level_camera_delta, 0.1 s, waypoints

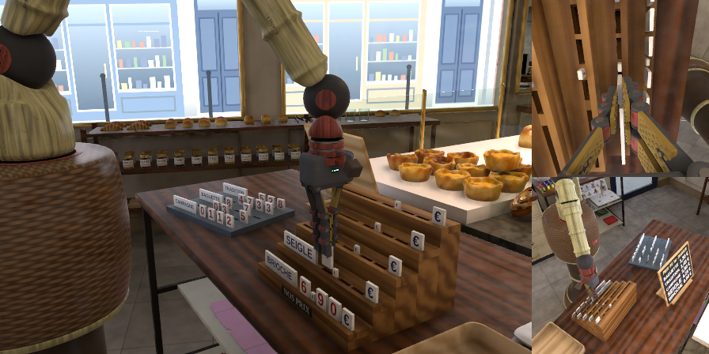R 108 350 824, 1 100 0, -88 1 -48, 5. Base. Camera 473, -1 25 97, 100 2 0

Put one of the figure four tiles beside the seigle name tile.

R500508500501500500495 B500500500
